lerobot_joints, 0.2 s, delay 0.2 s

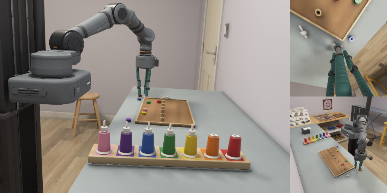R joints -90 39 55 67 -18 67 50, 353 528 31, 0 1 -100, -30 -96 -1, 33. Torso joints 710. Base. Camera 431 -924 335, -5 97 -22, 100 6 5
{"j1.pos": -90.4, "j2.pos": 39.0, "j3.pos": 55.3, "j4.pos": 67.4, "j5.pos": -18.0, "j6.pos": 66.5, "j7.pos": 50.5, "grip.pos": 26, "t1.pos": 710.2, "forward.pos": 0.0, "left.pos": 0.0, "turn_left.pos": 0.0}

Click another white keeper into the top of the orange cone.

{"j1.pos": -88.9, "j2.pos": 35.8, "j3.pos": 57.2, "j4.pos": 63.9, "j5.pos": -18.6, "j6.pos": 68.7, "j7.pos": 51.4, "grip.pos": 26, "t1.pos": 709.9, "forward.pos": 0.0, "left.pos": -0.1, "turn_left.pos": 0.0}
